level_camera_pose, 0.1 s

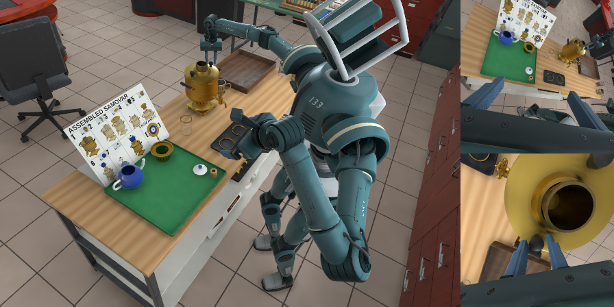R -49 788 1438, 1 100 0, -99 1 -11, 32. L 61 523 568, -38 66 65, 60 -36 72, 110. Base. Camera 1056, 5 72 69, 100 -7 0
R488697609501600500401501489032 L515631392462566565560464572110 B500500500

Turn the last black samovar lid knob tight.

R488697610501600500407501463031
